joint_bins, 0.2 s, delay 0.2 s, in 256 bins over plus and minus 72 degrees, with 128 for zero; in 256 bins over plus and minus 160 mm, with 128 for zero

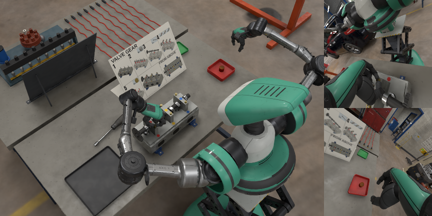R joints 114 87 -79 114 -103 86 -140, 473 -400 250, 0 0 -100, 97 -25 0, 23, tips 15 21 125, 15 73 125, 6 44 74, -10 40 66, -21 39 59. L joints 120 56 -109 98 139 -89 -91, 419 191 153, -1 0 -100, 63 77 0, 0, tips 18 -35 107, 18 -56 109, 7 -45 63, -10 -43 56, -22 -42 51. Torso joints 225. Base. Camera -263 698 1404, 47 -38 -80, -65 -76 -2

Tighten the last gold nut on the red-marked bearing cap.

128 128 128 128 128 128 128 60 128 128 128 128 128 128 128 128 128 128 128 128 128 128 128 129 134 128 132 128 137 142 12 128 129 128 128 127 128 128 128 128 128 128 128 128 128 128 128 128 128 128
